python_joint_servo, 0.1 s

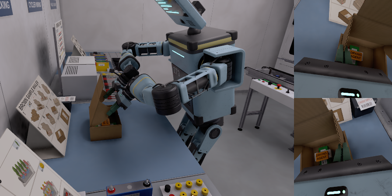R joints 97 33 -103 118 -151 82 -79, 507 -114 152, 72 -2 -70, -6 -100 -3, 3. L joints 93 31 -99 118 28 -85 98, 505 101 153, 72 3 -69, 5 -100 1, 2. Torso joints 490. Base. Camera 571 1033 647, -25 -88 -40, -97 24 5
right.servo_j([1.686, 0.571, -1.802, 2.068, -2.628, 1.424, -1.386])
right.gripper.move(0.003)
left.servo_j([1.617, 0.538, -1.724, 2.054, 0.492, -1.486, 1.704])
left.gripper.move(0.002)
torso.move(0.490)
base.move(0.000, 0.000, 0.000)

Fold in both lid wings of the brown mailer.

right.servo_j([1.630, 0.565, -1.845, 2.082, -2.723, 1.429, -1.336])
left.servo_j([1.573, 0.540, -1.778, 2.074, 0.398, -1.470, 1.769])
left.gripper.move(0.003)
